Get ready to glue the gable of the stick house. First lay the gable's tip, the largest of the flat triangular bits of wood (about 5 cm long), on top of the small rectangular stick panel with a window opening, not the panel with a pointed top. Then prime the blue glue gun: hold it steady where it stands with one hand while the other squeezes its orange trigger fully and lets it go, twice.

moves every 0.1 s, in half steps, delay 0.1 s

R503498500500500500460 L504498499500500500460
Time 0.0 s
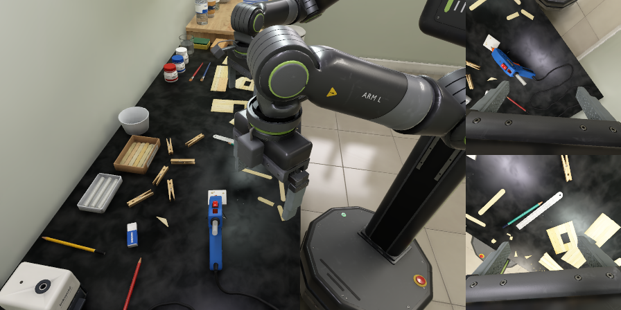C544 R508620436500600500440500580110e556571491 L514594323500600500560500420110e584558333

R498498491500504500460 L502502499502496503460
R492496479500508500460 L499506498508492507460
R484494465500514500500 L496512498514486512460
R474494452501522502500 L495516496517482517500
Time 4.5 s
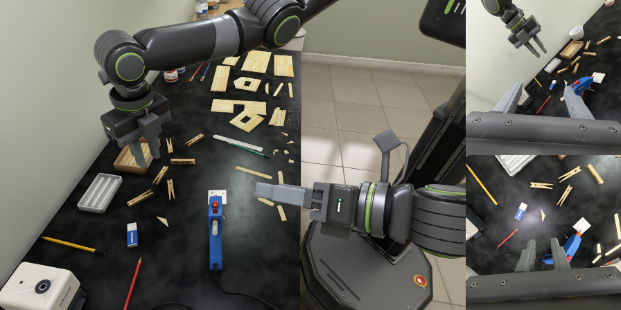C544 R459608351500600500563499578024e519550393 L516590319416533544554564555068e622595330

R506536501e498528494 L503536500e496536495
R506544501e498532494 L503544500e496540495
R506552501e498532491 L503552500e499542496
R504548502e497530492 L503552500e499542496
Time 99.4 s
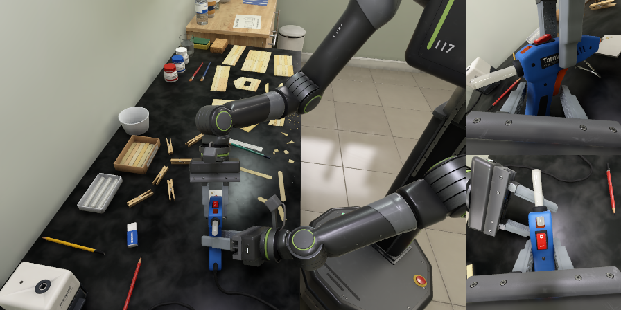C544 R492645345503582443400500494029e548608422 L490651334411536529546563563055e603598333

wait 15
L503494498
hold
hold
hold
hold
hold
L503494498502500499500
hold
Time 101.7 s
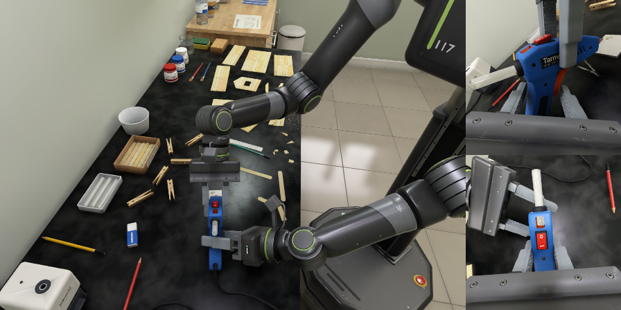C544 R492645345503582443400500494029e548608422 L490651334411536529546563563054e603598333

hold
hold
hold
hold
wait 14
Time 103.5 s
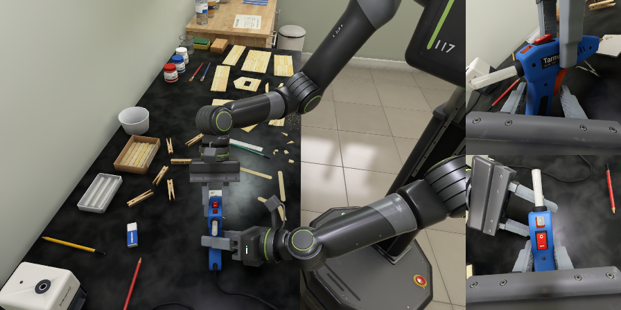C544 R492645345503582443400500494029e548608422 L490651334412536529547562563054e603598333

hold
hold
hold
hold
L504494499503500500490
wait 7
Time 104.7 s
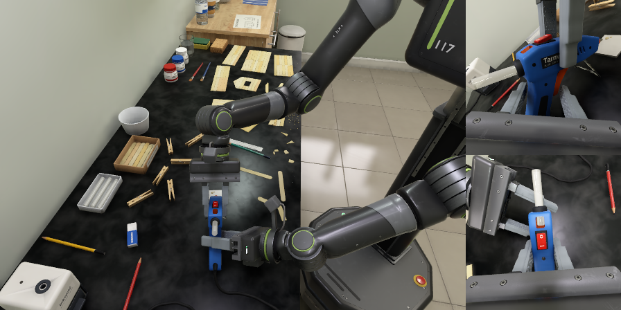C544 R492645345503582443400500494029e548608422 L490651334412536530547562563054e603598332

hold
hold
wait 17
L503494498502500499500
hold
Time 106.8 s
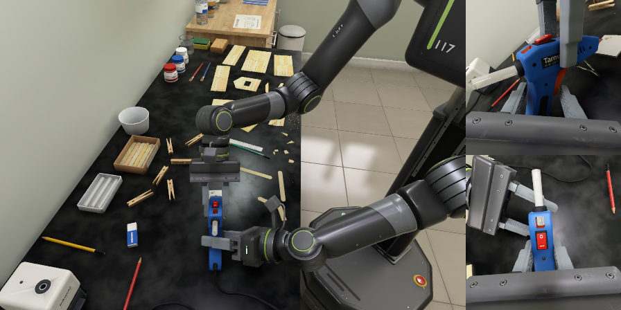C544 R492645345503582443400500494029e548608422 L490651334412537530547562562053e603598332

hold
hold
hold
hold
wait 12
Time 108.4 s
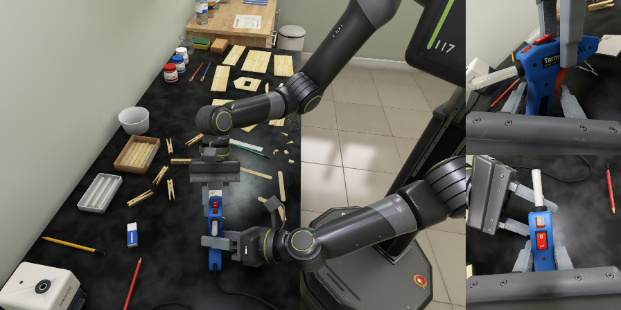C544 R492645345503582443400500494029e548608422 L490651334412537530548562562053e603598332

hold
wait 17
L503494498502500499500
hold
hold
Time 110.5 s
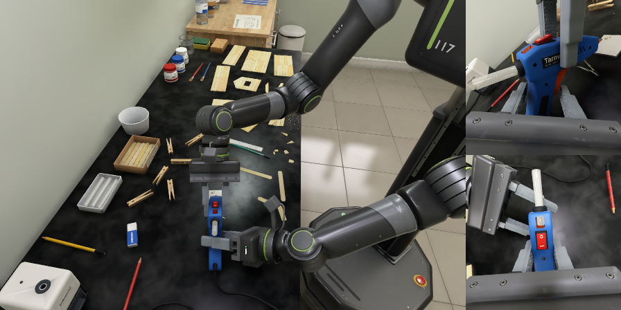C544 R492645345503582443400500495029e548608422 L490651334413537531548562562053e602597332

hold
hold
hold
hold
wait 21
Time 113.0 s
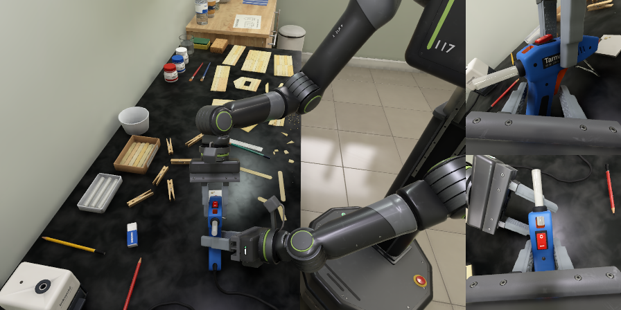C544 R492645345503582443400499494029e548608422 L490651334413537531549562562052e602597332

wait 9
L503494498502500499500
hold
hold
hold
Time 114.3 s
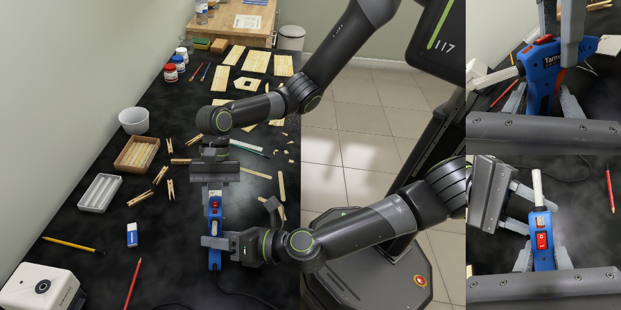C544 R492645345503582443400500495029e548608422 L490651334413538532549561562052e602597331

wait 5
L504494499500498500490
hold
hold
hold
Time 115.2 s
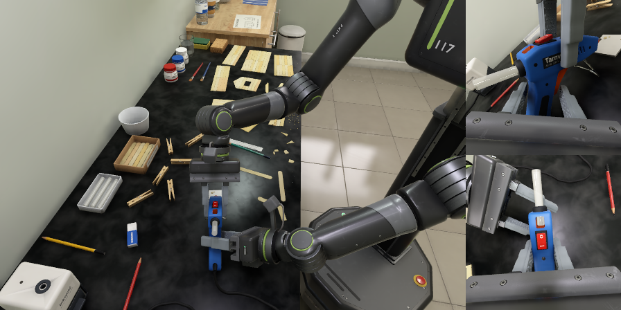C544 R492645345503582443400499494029e548608422 L490651334413538532549561562052e602597332

L503494498
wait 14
L504494499503500500500
hold
hold
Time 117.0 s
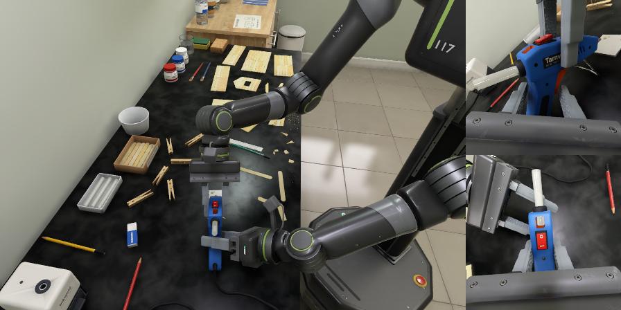C544 R492645345503582443400499494029e548608422 L490651334413538532550561562051e602597331

hold
hold
hold
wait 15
L503494498502498499500
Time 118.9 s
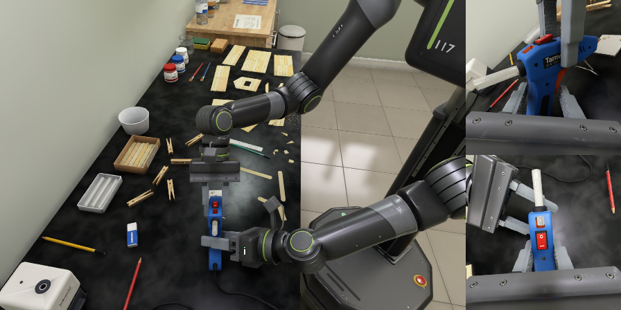C544 R492645345503582443400499494029e548608422 L490650334413538532550561561051e602597331

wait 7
L503494498
hold
hold
hold
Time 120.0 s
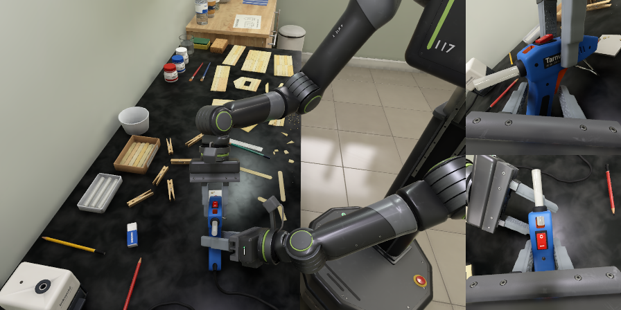C544 R492645345503582443400499494029e548608422 L490650334414539532550561561051e602597331

hold
hold
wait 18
L503494498502500499500
hold
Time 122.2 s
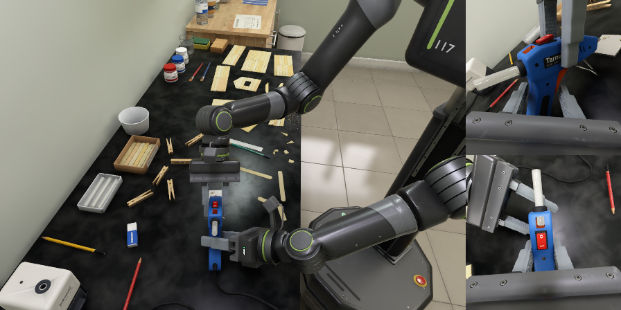C544 R492645345503582443400499494029e548608422 L490650334414539533551561561050e602597331

hold
hold
hold
hold
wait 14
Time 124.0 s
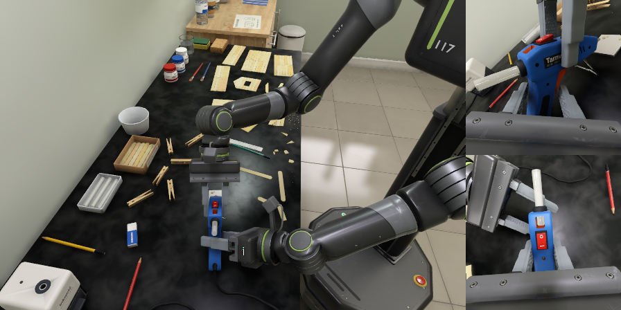C544 R492645345503582443400499494029e548608422 L490650334414540533552560561050e602597331

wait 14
L503494498503498500490
hold
hold
hold
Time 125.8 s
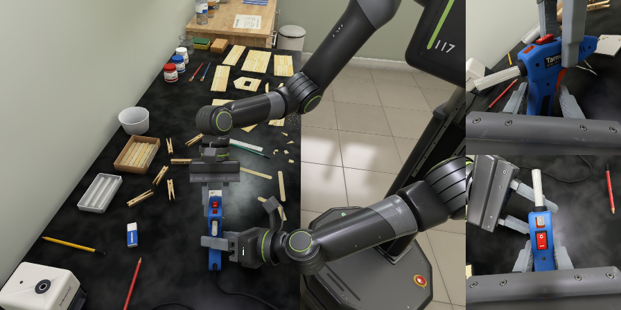C544 R492645345503582443400499494029e548608422 L490650334415540534552560561050e601596331

hold
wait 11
L503494498500498500500
hold
hold
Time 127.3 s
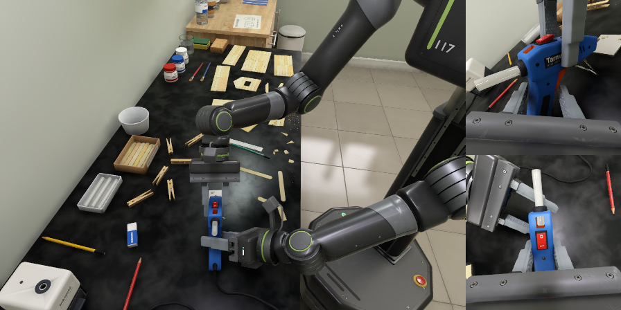C544 R492645345503582443400499494029e548608422 L490650334415540534552560561049e601596331

hold
hold
hold
hold
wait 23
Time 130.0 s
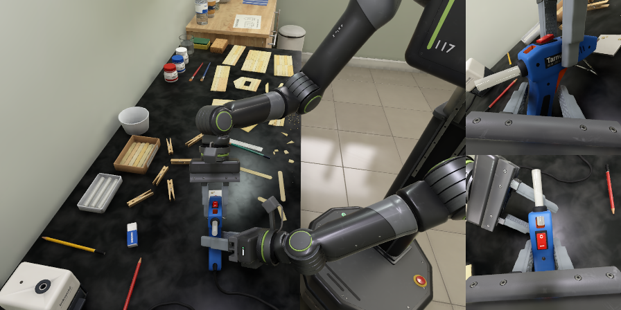C544 R492645345503582443400499494029e548608422 L490650334415540534552560561049e601596330

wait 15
L503494498503498500500
hold
L502494496
hold
hold
hold
